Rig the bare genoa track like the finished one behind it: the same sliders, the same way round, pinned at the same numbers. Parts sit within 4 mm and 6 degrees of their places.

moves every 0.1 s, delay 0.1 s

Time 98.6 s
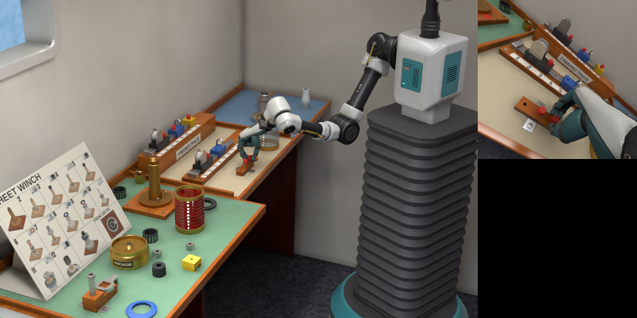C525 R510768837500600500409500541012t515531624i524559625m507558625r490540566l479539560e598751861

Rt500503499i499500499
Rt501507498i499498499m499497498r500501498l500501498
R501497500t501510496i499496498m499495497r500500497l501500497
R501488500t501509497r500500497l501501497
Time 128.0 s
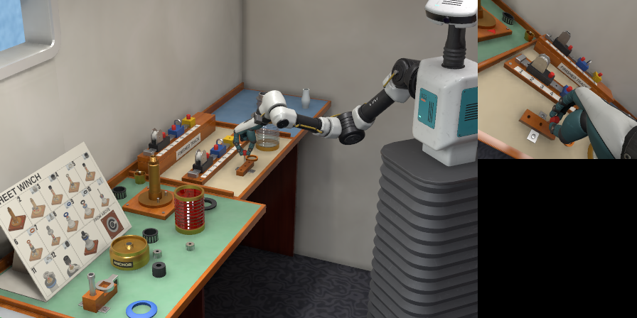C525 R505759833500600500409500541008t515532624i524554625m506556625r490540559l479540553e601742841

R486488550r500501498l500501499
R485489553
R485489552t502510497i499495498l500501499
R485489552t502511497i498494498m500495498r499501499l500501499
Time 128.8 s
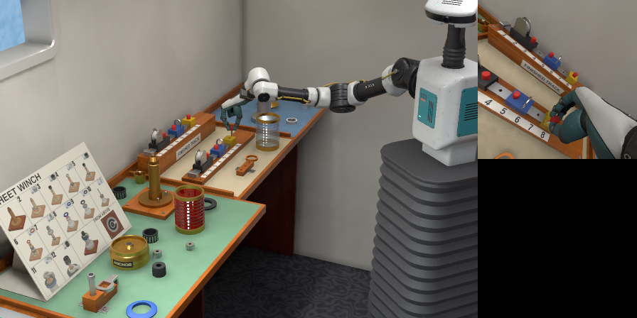C525 R493752872500600500409500541007t515533624i523555626m505556625r490542556l478541551e596720860

R498506510
R500504502t502510497i498495498m500495498
R501499500t501508498i498496499m501496499
hold
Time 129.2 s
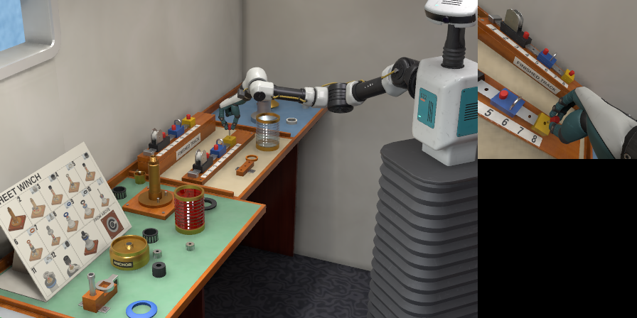C525 R492754876500600500409500541007t515533624i524554625m506556625r490543556l478541551e594719859

Ri499495498m500496498
hold
R502500498
R502503497
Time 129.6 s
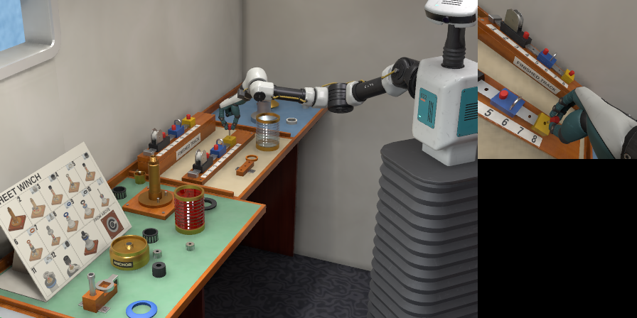C525 R492754876500600500409500541008t515532624i524554625m506556625r490543556l478541551e594719859

R501504497
R501504499
R501504499
R502505499
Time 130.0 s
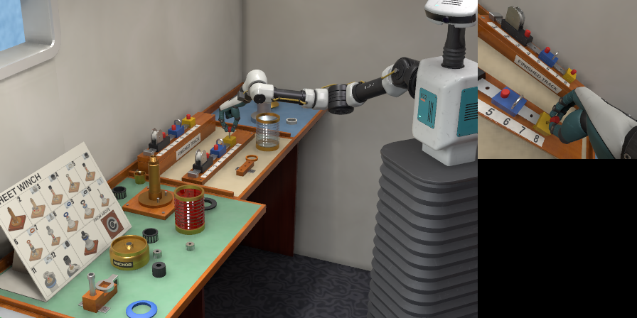C525 R492756876500600500409500541008t515532624i524554625m506556625r490543556l478541551e594720858

R501504499
R501504499
R501504499
R502504499
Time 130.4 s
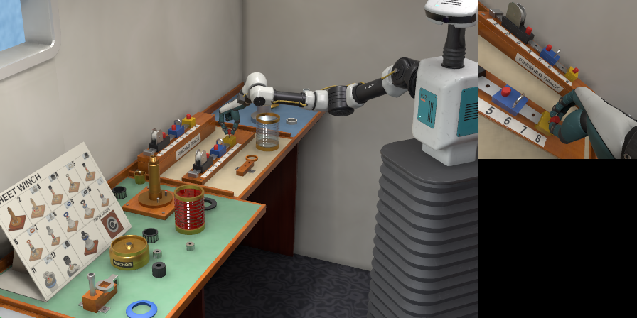C525 R492759876500600500409500541008t515532624i524554625m506556625r490543556l478541551e595722858

R502504500
R501504499
R501505499
R501504499
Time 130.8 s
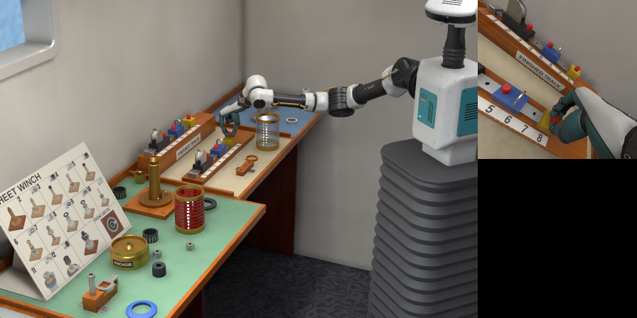C525 R492761876500600500409500541008t515532624i524554625m506556625r490543556l478541551e595722857

R502502499
hold
Rt502510497
Rt502511497i499494498m500495498
Rt502513496m500494497
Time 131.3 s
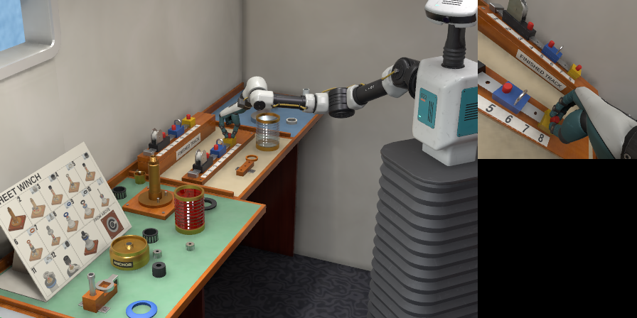C525 R492762876500600500409500541008t515532624i524554625m506556625r490543556l478541551e595723857

Rt501506498i499497499m500497499
R501499499t500499500i499500500m499500500
R501498499t500498500i500503500m500502500
Rt500496500i500505500m500505500
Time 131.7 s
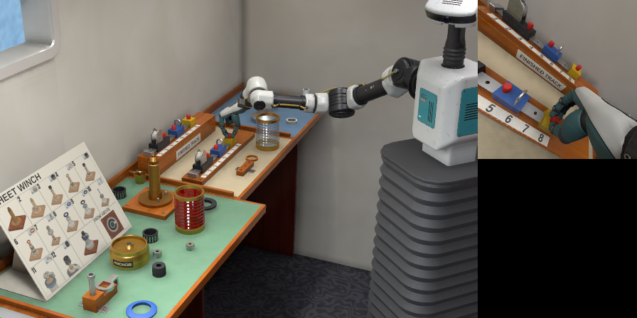C525 R492762876500600500409500541008t515531624i524554625m506556625r490543556l478541551e595723857

Rt500490500i501514500m500513500r500499502l500499502
Rt500482500i500526500m500522500r501497503l500499504
R502490499t500487500i499525499m500517500r500498506l500499503
R503477499r500499504l501499505
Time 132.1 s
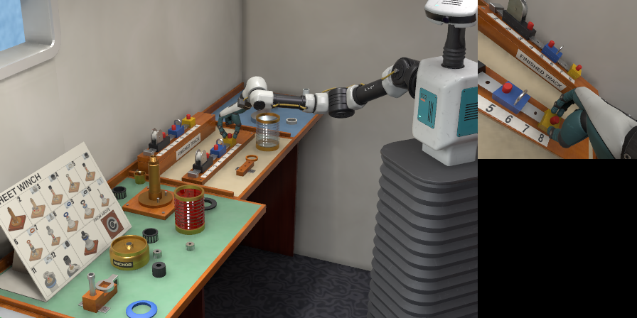C525 R492762876500600500409500541034t515521624i524569625m506570625r490541558l478541553e595723856

R507462497t500499500i500502500
R514453494i500496501r500500502l501499504
R517455492r500500502l500500502
R517463492r500500502
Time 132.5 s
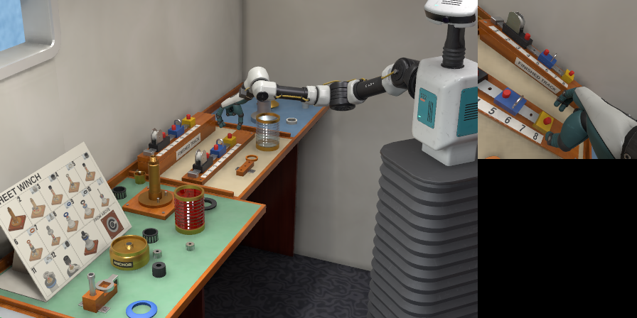C525 R494750875500600501409500541051t515514624i524582625m506579625r490540562l479539558e597717863

R512475494r500500502
R506487496r500500502
hold
hold
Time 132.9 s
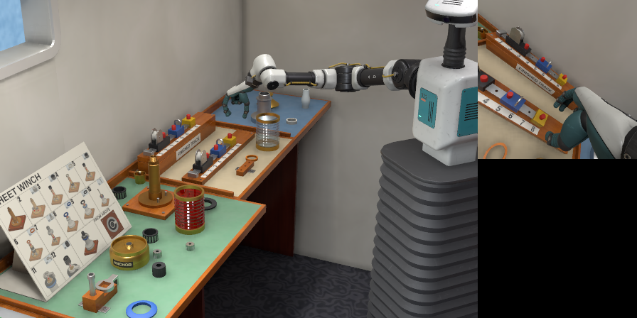C525 R499740873500600501409499541050t515514624i523579625m506579625r490540565l478539559e602705872

hold
hold
hold
hold
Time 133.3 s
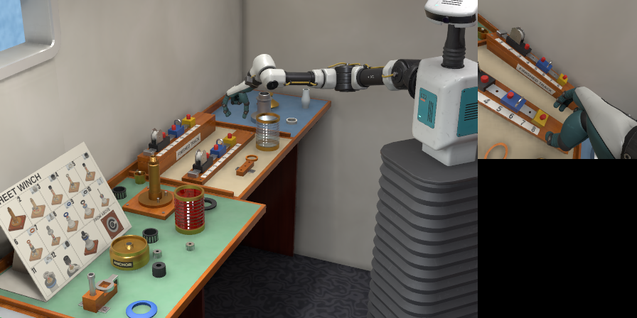C525 R499740872500600500409500541050t515514624i523579625m506579625r490540566l478539559e601705872

hold
hold
hold
hold
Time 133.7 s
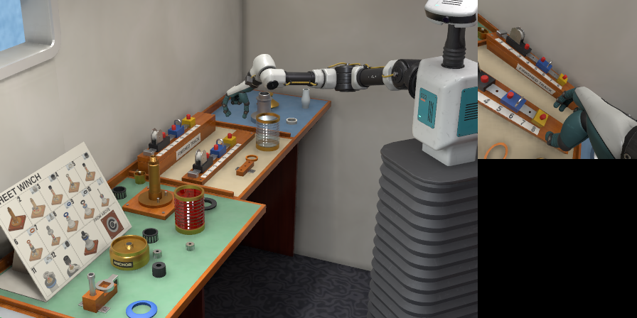C525 R499740873500600500409500541050t515514624i523579625m506579625r490540566l478539559e601705872

hold
hold
hold
hold
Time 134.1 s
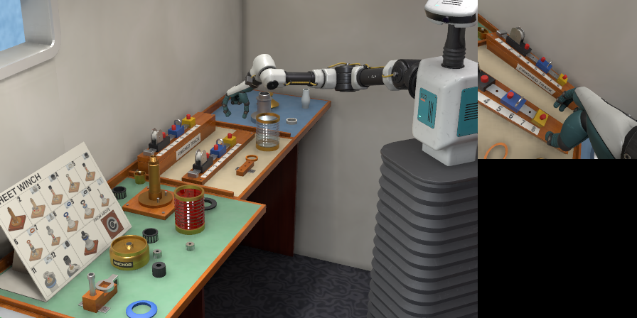C525 R499740873500600500409500541050t515514624i523579625m506579625r490540566l478539559e601705872

done
